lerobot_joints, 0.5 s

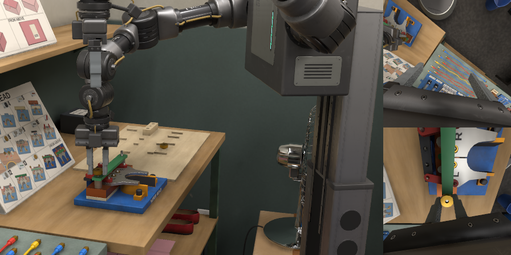R joints 81 -5 -107 58 -71 1 73, 568 -16 105, 0 0 -100, -99 17 0, 27. L joints 128 25 -127 88 -73 35 147, 572 273 422, 0 0 -100, 0 100 0, 110. Torso joints 866. Base. Camera 580 1497 665, -17 -95 -28, -99 16 3
{"right_j1.pos": 81.1, "right_j2.pos": -4.6, "right_j3.pos": -107.3, "right_j4.pos": 57.5, "right_j5.pos": -71.0, "right_j6.pos": 1.3, "right_j7.pos": 73.5, "right_grip.pos": 24, "left_j1.pos": 128.0, "left_j2.pos": 25.1, "left_j3.pos": -127.0, "left_j4.pos": 88.0, "left_j5.pos": -72.6, "left_j6.pos": 34.5, "left_j7.pos": 146.9, "left_grip.pos": 100, "t1.pos": 866.2, "forward.pos": 0.0, "left.pos": 0.0, "turn_left.pos": 0.0}

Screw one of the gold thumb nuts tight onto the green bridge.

{"right_j1.pos": 80.8, "right_j2.pos": -4.6, "right_j3.pos": -106.3, "right_j4.pos": 56.9, "right_j5.pos": -72.0, "right_j6.pos": 0.9, "right_j7.pos": 137.3, "right_grip.pos": 0, "left_j1.pos": 128.0, "left_j2.pos": 25.1, "left_j3.pos": -127.0, "left_j4.pos": 88.1, "left_j5.pos": -72.7, "left_j6.pos": 34.6, "left_j7.pos": 147.0, "left_grip.pos": 100, "t1.pos": 865.4, "forward.pos": 0.0, "left.pos": 0.0, "turn_left.pos": 0.0}
